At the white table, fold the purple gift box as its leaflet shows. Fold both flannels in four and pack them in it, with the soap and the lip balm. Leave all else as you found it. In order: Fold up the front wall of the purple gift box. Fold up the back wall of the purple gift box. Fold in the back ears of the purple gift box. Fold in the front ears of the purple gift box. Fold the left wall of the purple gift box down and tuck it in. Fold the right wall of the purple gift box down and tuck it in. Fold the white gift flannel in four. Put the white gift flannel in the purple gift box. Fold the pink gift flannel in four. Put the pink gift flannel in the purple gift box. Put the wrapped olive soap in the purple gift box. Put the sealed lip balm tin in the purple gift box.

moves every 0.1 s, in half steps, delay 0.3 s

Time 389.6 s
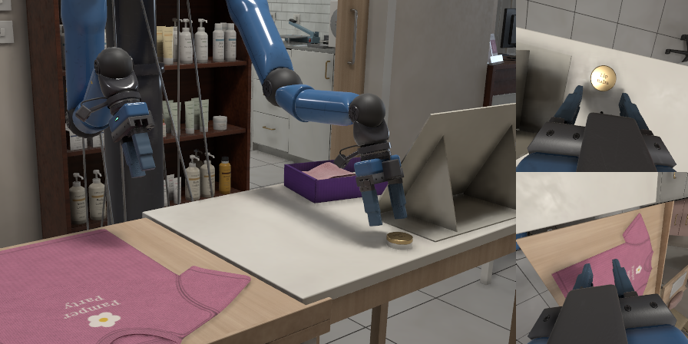C515 R447593568530586460552450431038e398582654 L573619573521594474422500437069e519561658

hold
L500498500
hold
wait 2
L502504499
L503508496500500500497
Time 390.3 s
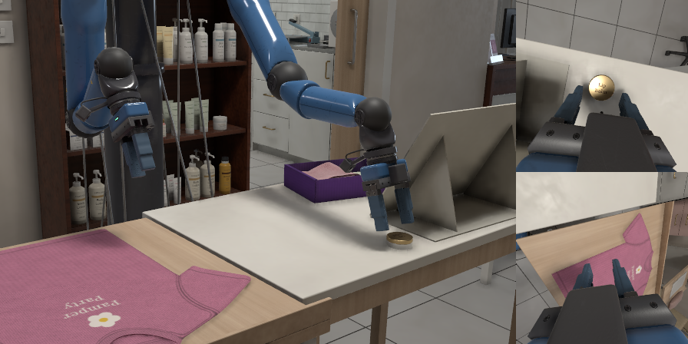C515 R447593568530586460552450431038e398582654 L575620570521594473422500438069e522556654

L505512496
L505514496
L505516496
L506514493
L506514493
L505514496
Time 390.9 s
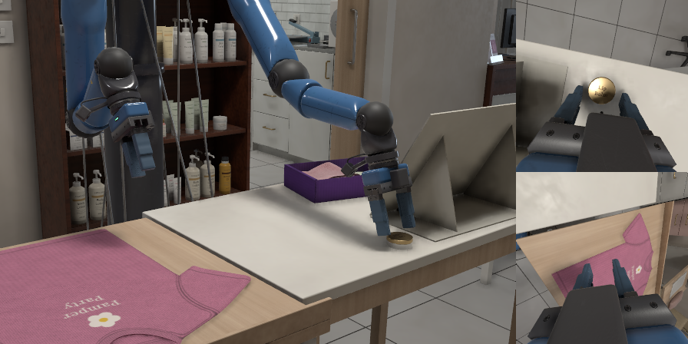C515 R447593568530586460552450431038e398582654 L576622569521594473422500438069e523555653

L503510496
L503506496
L502504499
hold
hold
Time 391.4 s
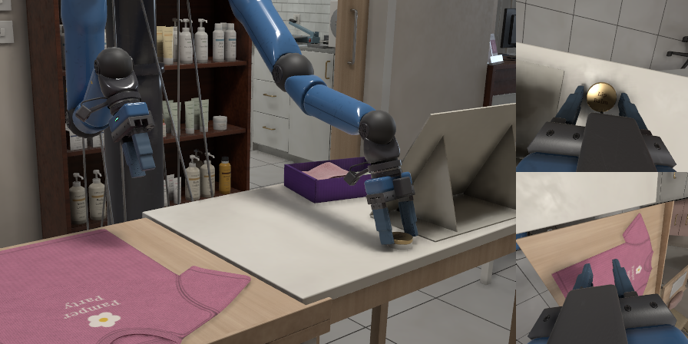C515 R447593568530586460552450431038e398582654 L578626568521594473422500438066e525551649

L500498500500500500496
hold
hold
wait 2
L500500500500500500496
hold
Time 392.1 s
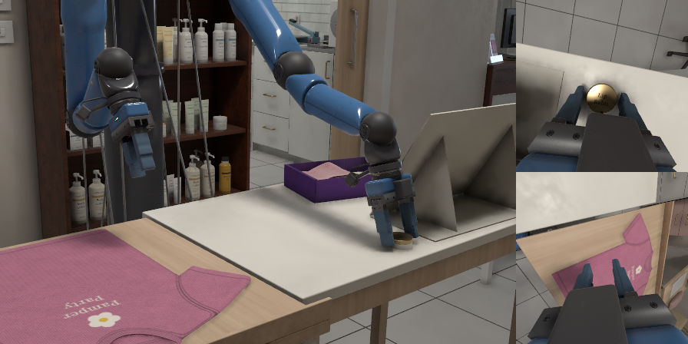C515 R447593568530586460552450431038e398582654 L578627568521594473422500438062e525550649

L498500501500500500496
hold
L500500500500500500496
hold
hold
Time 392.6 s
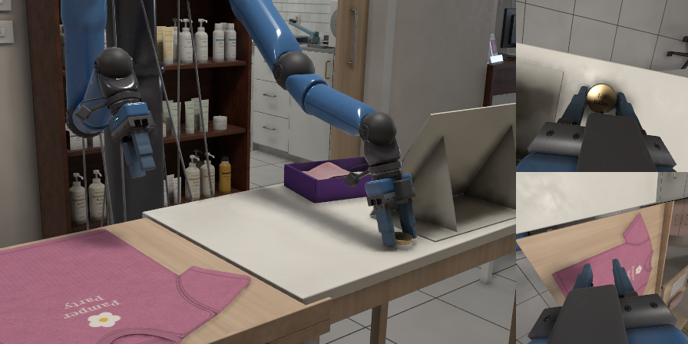C515 R447593568530586460552450431038e398582654 L578627568521594473422500438054e525550649

hold
hold
L499494503
L497488504
L495484504
L494484505
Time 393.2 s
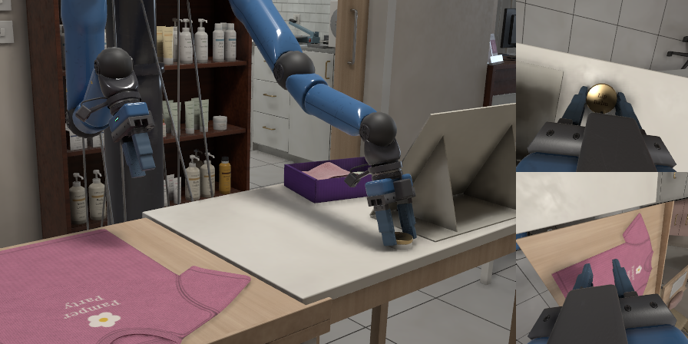C515 R447593568530586460552450431038e398582654 L578627568521594473422500438053e525549649

L493484508
L493482508
L489482514
L486480518
L479482526
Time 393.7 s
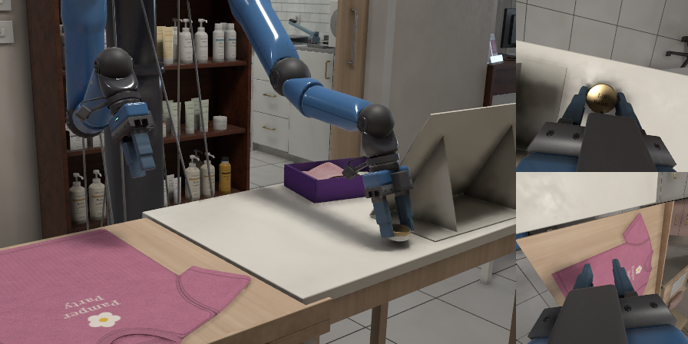C515 R447593568530586460552450431038e398582654 L577623569521594473422500438053e523554652

L475480532
L472480540
L470480543
L466480545
L464480546
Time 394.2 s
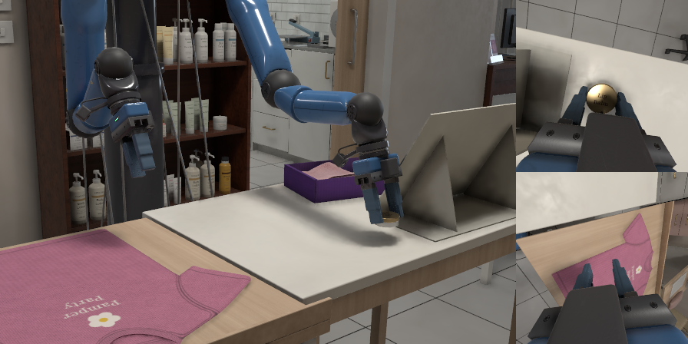C515 R447593568530586460552450431038e398582654 L571617576521594473422500438053e518562659

L465482548
L467484547
L468486544
L471488542
L477490540
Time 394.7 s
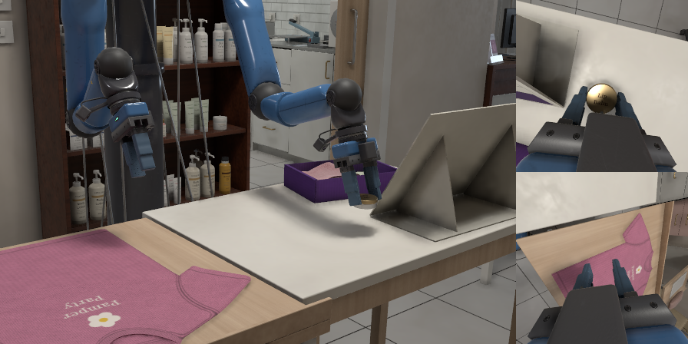C515 R447593568530586460552450431038e398582654 L562612588521594473422500438053e510572671

L480492543
L487492548502500499500
L495490554
L502490559501500497500
L507492561503498496500
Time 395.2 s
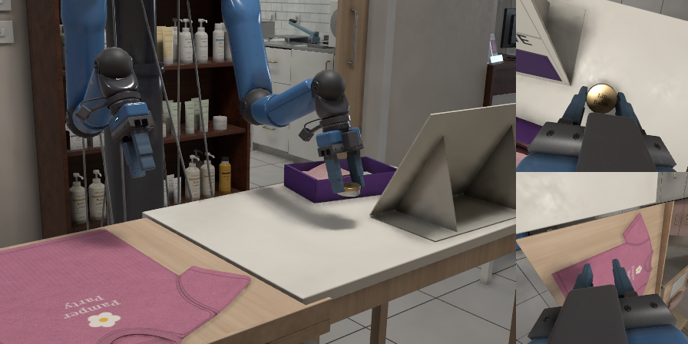C515 R447593568530586460552450431038e398582654 L554609600521594473422500438053e504577681

L510494562
L511494561503498496500
L515496559503498496500
L518496556503498496500
L520496550
